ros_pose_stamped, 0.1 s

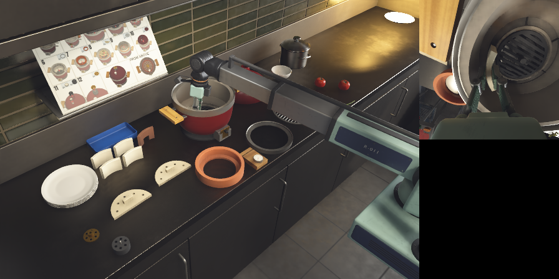R 893 190 144, 5 10 -99, 49 -87 -6, 13. Base. Camera -44 955 1028, 56 -50 -65, -67 -75 0
pose: {position: {x: 0.8927, y: 0.1904, z: 0.1438}, orientation: {x: -0.966, y: -0.254, z: -0.035, w: 0.040}}
gripper: {position: 0.0127}
base: {forward: 0.0000, left: 0.0000, turn_left: 0.000}

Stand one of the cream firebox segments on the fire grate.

pose: {position: {x: 0.8927, y: 0.1903, z: 0.1397}, orientation: {x: -0.966, y: -0.254, z: -0.032, w: 0.038}}
gripper: {position: 0.0000}
base: {forward: -0.0001, left: 0.0000, turn_left: 0.000}
